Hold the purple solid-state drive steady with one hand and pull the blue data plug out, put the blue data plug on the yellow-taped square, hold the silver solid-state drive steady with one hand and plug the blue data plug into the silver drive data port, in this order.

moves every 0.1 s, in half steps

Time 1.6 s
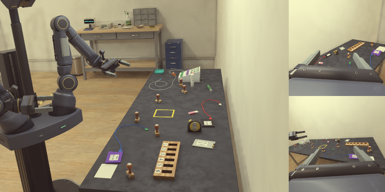C520 R386619574597507524523510403110e295547581 L459611677574511434434532432110e372542697

L498500501
B502503502
R498498501 B508512506
L503500501 B515524513
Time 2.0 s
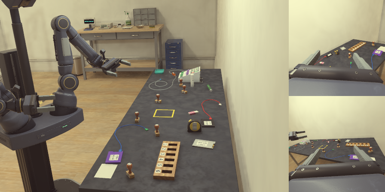C520 R389619576596507525525510404110e299547581 L462611679575511435435532431110e374542698

B521534518
B527543523
B530549526
B532552529
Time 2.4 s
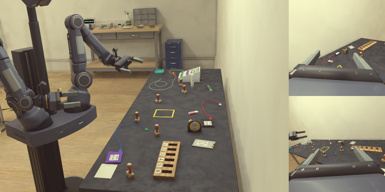C520 R417619587594507532532510406110e323547586 L482611696580511440441532426110e391542707

B533552529
B530548526
B526543523
B521534519
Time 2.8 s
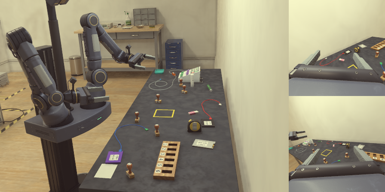C520 R445619602592507539539510408110e352547593 L501611715584511446446532422110e410542719

B516525514
B508513507
hold
hold
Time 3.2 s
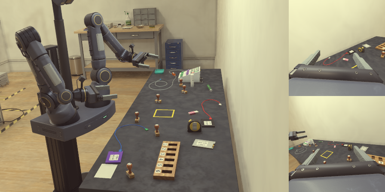C520 R452619605591507541540510409110e361547596 L506611720585511448448532421110e416542723

hold
hold
hold
hold
R497500499500500500484 L499500498500500500460
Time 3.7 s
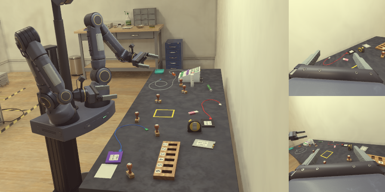C520 R451619605591507541540510409110e361547596 L505611719585511448448532421110e416542723

R500506494499496503500 L508506482501502502460
R500512485498492505500 L516512464500506504460
R502520478494486507500 L526518442501510508500
R500524472493482509500 L533524426502512510500
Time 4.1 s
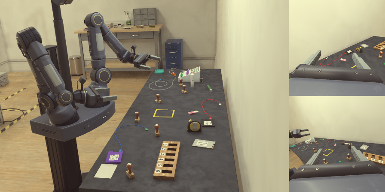C520 R451621602588511546545510411094e365547594 L509613712582514445443531424097e418543726

R499530466492480512500 L539530415503512512460
R500534461490478513500 L543532407503514512460
R501538459489476511500 L541532404503516512472
R501538461487476512500 L537532405503516512500
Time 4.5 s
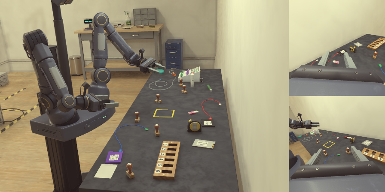C520 R451629594578522559558508419094e374550588 L518620692574521437433527431040e428545733

R501538459487476512500 L533534400505516513500
R499536460487476512500 L527534401505516513500
R499538460487476510500 L515536399505516513500
R499538460485476510500 L507536398505518513500
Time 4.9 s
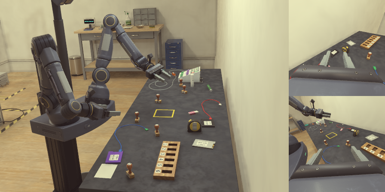C520 R452637585563534569572507431094e384555581 L524628670564531429423522440040e444549736

R499536460485476510500 L494536399507518512500
R499536460486476508500 L483536399507518512500
R499538460486476508500 L470536398507520512500
R499538460483476507500 L459536402509520511500
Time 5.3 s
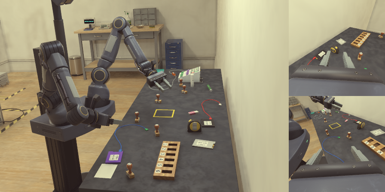C520 R452645576547546575583505444094e394561576 L520636648550540423413517453040e458554733

R497536460483476507500 L447534411509518511500
R497536460485478506500 L439532417508516510500
R500536461484478504500 L430530422508516510500
R499536460483476505500 L423530425508516510500
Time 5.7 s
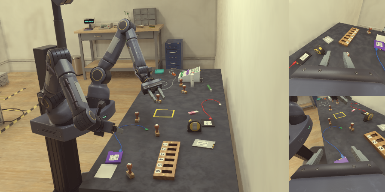C520 R451654567532557576591504459094e401568572 L508644629536549420407513466040e466556723

R499536460482476503500 L416530430507516508500
R499536460482476503500 L412528432507516508500e497492417
R497536460484476502500 L413528434509516507500e484488405
R497532465486478502500 L417528434509514507500e476492404
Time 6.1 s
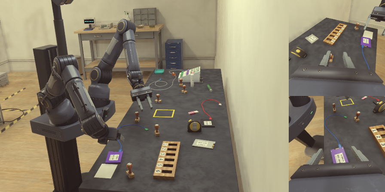C520 R451661559518566573597502474094e408576569 L492649616525554420403509476040e465554706

R498530468485480500500 L418532430509516507500e473498401
R499526470485484500500 L420532429509516507500e467504401
R498520475487486501500 L422534430509516507500e466510404
R498516479491488499500 L426536428509516507500e468516409
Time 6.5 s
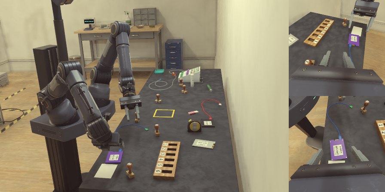C520 R451668551507574567599501489094e412581568 L472658599511562422401505490040e458555685

R498512486493490499500 L438536430509516505500
R500510489494492500500 L448534435509514505500
R500504496 L461530447506512504500
L471528455506510504500
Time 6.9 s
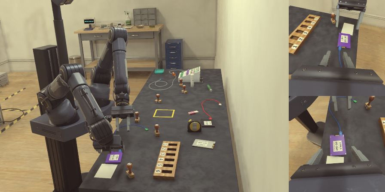C520 R451670548503576564600500495094e414584567 L461666584501567426400502500040e457561671

L480522465505508502500
L487518473503506501500
L495508487501504502500
hold
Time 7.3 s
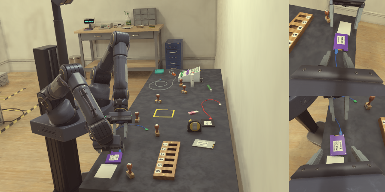C520 R451670548503576564600500495094e413584567 L458670578496569428400500505040e460566666

L499498503
hold
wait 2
L500498504
R500496504
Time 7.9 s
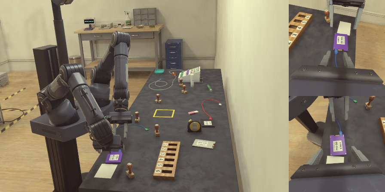C520 R451670548503576564600500495094e413584567 L458670578496569428400500505040e460566667

L500498504
hold
R499498503 L499498503
hold
R499506507499500498494 L499504496500500500490
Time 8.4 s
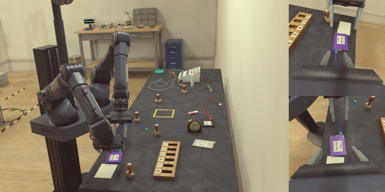C520 R451670548503576564600501495094e413583567 L458670578496569428400500505040e460566667

R501520513 L498518486
R501530519 L499530477
R503538523 L500534472
R502536521 L499532477499500498500
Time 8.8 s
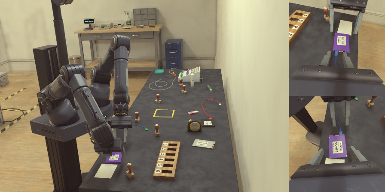C520 R451676551504576564600500495088e415585567 L458676574496570428400499505031e460570661

R500530517 L499530481
R501524513 L499524487
R501518508500498500500 L500518494
R500510504 L499512498
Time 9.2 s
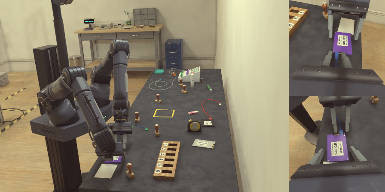C520 R452682554503576564600500495088e416587567 L458681570496569428400500505030e459575655

hold
hold
L498500501
R499498503 L498502501
L500502500
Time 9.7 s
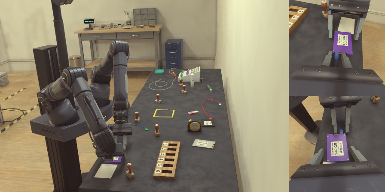C520 R451683554503576564600500496088e416587567 L457682570496569428400500505030e459575654

hold
hold
R501498502498500501460 L498502501500498500470
R499498503498500501460
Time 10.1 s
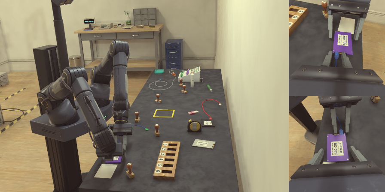C520 R452683554503577564600500496088e416587567 L457682570497569428400500505030e459576654

R499498503500500500460e506502504
hold
R501498502500500500460
R499498503500500500490
R499498503500500500490 L501502502
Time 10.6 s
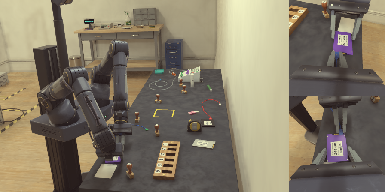C520 R452683554503577564600500495069e417587567 L457682570497569428400500505013e458575654

R499498503500500500490
L501502504
L501502508
L501502513
L501502519
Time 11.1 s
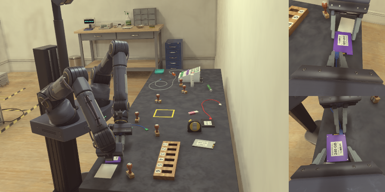C520 R452683554503576564600500496069e417587567 L457682570497569427400500505013e458575654

L502502525
L501502530
L502502532
L500500528
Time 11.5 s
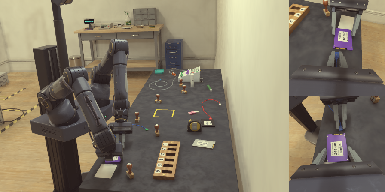C520 R451683554503576564600500496069e417587567 L458682575497569428400500505013e458574656

L499500520
L500500511
hold
hold
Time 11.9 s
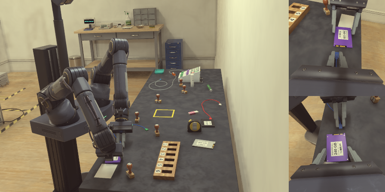C520 R451683554503577564600500496069e417587567 L458682577497569428400500505013e458573656

R499500503500500500525 L506480509
L512458514497502499500
L517434521496502500500
R499496503 L523418525496502501500
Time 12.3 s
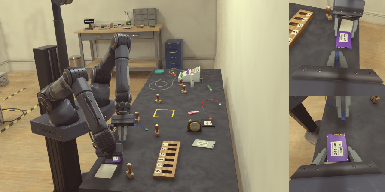C520 R451683554503576564600500496074e417588567 L461672580496568427400500505013e461568664

R499486503 L526406528496502501500
R500472500 L528400532494502500500
R502458499 L528396532494502500500
R503448501500504500500 L528396532494502500500e565512625
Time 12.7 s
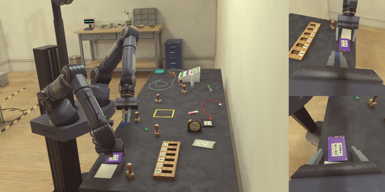C520 R452676553503577564600500495094e416585568 L467651586495565425400500506013e472563688

R510440504502510499500 L531396533494502500500e555520616
R516434509504516499500 L528396532494502500500
R522440513504522499500 L530394531494502500500
R526454516504526500500 L527396530494502500500
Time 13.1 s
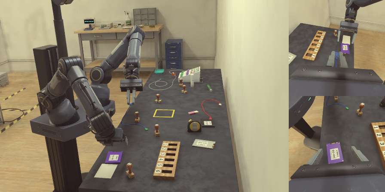C520 R455665555511575565599500484094e412577571 L473631592495563422400501507013e480566711

R529466519506526500500 L529398529492502501500
R529472519506526498500 L527398530493502503500
R527478519506526498500 L530398531494502502500e509518548
R527480519506526498500 L532396532494502500500e507520540
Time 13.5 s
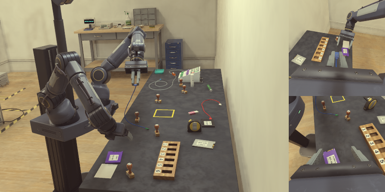C520 R462658559526572564593500463094e409572574 L481606599493559419400500509013e481569724

R528484521506526498500 L537402533494500500500e513526533
R527488519505526496500 L542406535494498500500e510520526
R527488519505526496500 L552410537e513520521
R527488519505526496460 L557416540496496500500e514522514
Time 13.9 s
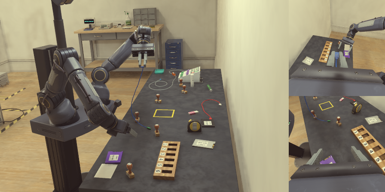C520 R469656563540569561584500445094e407568576 L491586607494556417400500508013e483573731

R527490519505526496460 L565422545494492500500
R525490520503526497460 L571430547494492500500
R525488520503526497500 L578440549496490501500
R527488519505526496460 L585448550498488501500
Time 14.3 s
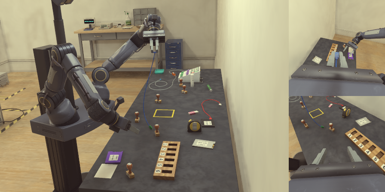C520 R475654567553566554571500430062e405564580 L508572617499553415400500501013e484575734

R527490519505526496500 L589462550497486499500
R525488520503526497500 L591474550497486499500
R527488519502526495500 L596484552497484499500
R527488519502526495500 L600492550499482498500
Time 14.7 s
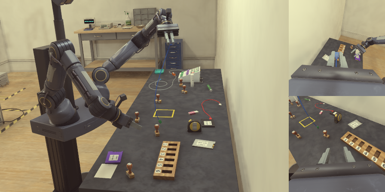C520 R481652571564563544556500417044e402560583 L529567628509551415401500490013e485577734

R525490518502526495500e497486519 L599502549500480500500
R525488520502526495500 L599510549500480500500
R527488519502526495500 L598518551500482500500
R526490517502526495500 L592528551502484499500
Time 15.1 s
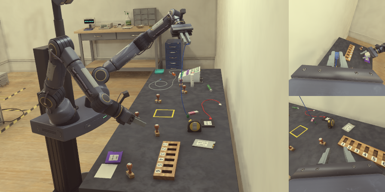C520 R488649575574560531539500408044e400557587 L551571639520552417403500477013e488580732

R525490518502526495500 L581542552502488499500
R523488519502526495500 L571554553502494499500
R522490517502524495500 L555570556503502501500
R521490515500520496500 L535582555504508500500
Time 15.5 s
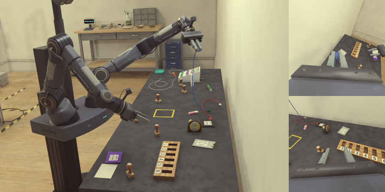C520 R493648578581556518522500402044e399555589 L565584650521553418403500475013e492587733

R518492512500518496500 L514590550504514500500
R516492513500518496500 L493596548506522500500
R513494510500516496500 L479596543507526501500
R510494509500512496500 L467598537507528501500
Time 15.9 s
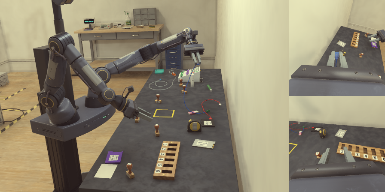C520 R497646581584554509511500401044e400554592 L565602659510556418401501488013e494599741

R507496506501510497500 L458598534507530501500e500546532
R504496505499508498500 L450596531506530500500
R501496502 L443594529506532500500
L441590526506534500500
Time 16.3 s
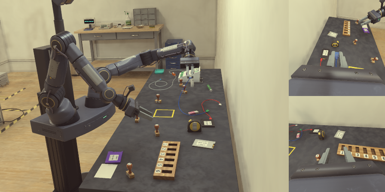C520 R498646582585553504505499400044e401554595 L554626667490560421401501514013e493609750

L438592523506534500500
L434592522506534500500
L430590524506534500500
L431588521506534500500
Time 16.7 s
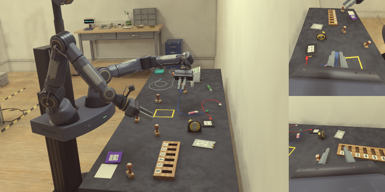C520 R498646582585553504505499400044e401554595 L540647672471564428408500538013e492619756

L430586519506534498500
L428586518506536498500
L431582517506534498500
L434580518506532498500
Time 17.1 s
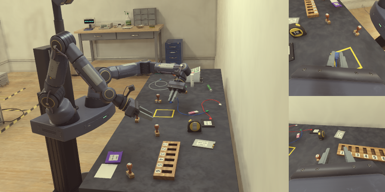C520 R498646582585553504505500400044e401554595 L525666676455567441420500560013e490628759

L438572516503528497500
L446562515503526497500
L458552513503522497500
L467540509504516499500
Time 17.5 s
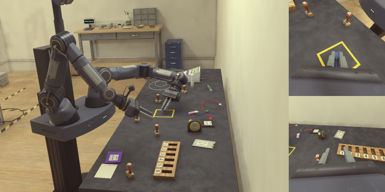C520 R498646582585553504505500400044e401554595 L515679680447569451432500574013e488634761

L474528506502512499500
L483518505502508499500
L488508503
hold
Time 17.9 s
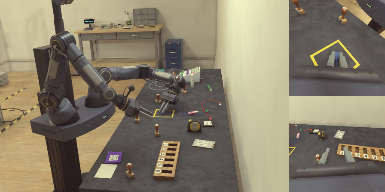C520 R498646582585553504505499400044e401554595 L512682681444569454436500577013e488636761

L497500499
hold
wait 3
R497500497
hold
